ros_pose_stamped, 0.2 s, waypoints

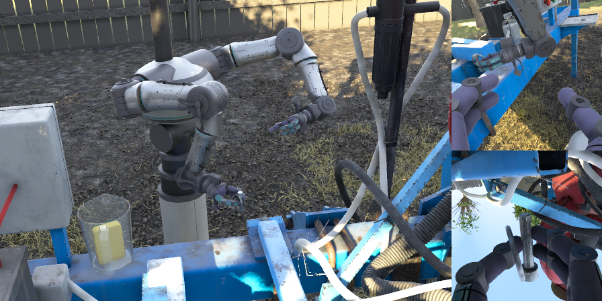R 378 -185 765, 99 -8 -8, 8 100 0, 4, tips 0 -7 97, 8 8 97, -8 8 97. L 317 85 842, -27 -96 -11, -92 29 -27, 42, tips 0 29 96, 8 -25 97, -8 -25 97. Camera 1101 -1107 1475, -57 70 -44, 79 61 -5
right_pose: {position: {x: 0.3778, y: -0.1849, z: 0.7648}, orientation: {x: 0.030, y: 0.734, z: -0.030, w: 0.678}}
right_gripper: {position: 0.0039}
right_thumb: {thumb_x: 0.0000, thumb_y: -0.0074, thumb_z: 0.0967}
right_index: {index_x: 0.0076, index_y: 0.0078, index_z: 0.0972}
right_middle: {middle_x: -0.0076, middle_y: 0.0077, middle_z: 0.0974}
left_pose: {position: {x: 0.3172, y: 0.0849, z: 0.8422}, orientation: {x: 0.363, y: -0.652, z: 0.470, w: 0.472}}
left_gripper: {position: 0.0423}
left_thumb: {thumb_x: 0.0000, thumb_y: 0.0288, thumb_z: 0.0965}
left_index: {index_x: 0.0076, index_y: -0.0248, index_z: 0.0971}
left_middle: {middle_x: -0.0076, middle_y: -0.0248, middle_z: 0.0971}

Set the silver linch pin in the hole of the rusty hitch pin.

right_pose: {position: {x: 0.3737, y: -0.1527, z: 0.7765}, orientation: {x: -0.047, y: 0.733, z: 0.041, w: 0.677}}
right_gripper: {position: 0.0000}
right_thumb: {thumb_x: 0.0000, thumb_y: -0.0007, thumb_z: 0.0939}
right_index: {index_x: 0.0076, index_y: 0.0029, index_z: 0.0954}
right_middle: {middle_x: -0.0076, middle_y: 0.0022, middle_z: 0.0954}
left_pose: {position: {x: 0.3159, y: 0.0808, z: 0.8377}, orientation: {x: 0.384, y: -0.645, z: 0.464, w: 0.472}}
left_gripper: {position: 0.0317}
left_thumb: {thumb_x: 0.0000, thumb_y: 0.0218, thumb_z: 0.0955}
left_index: {index_x: 0.0076, index_y: -0.0148, index_z: 0.0951}
left_middle: {middle_x: -0.0076, middle_y: -0.0148, middle_z: 0.0951}
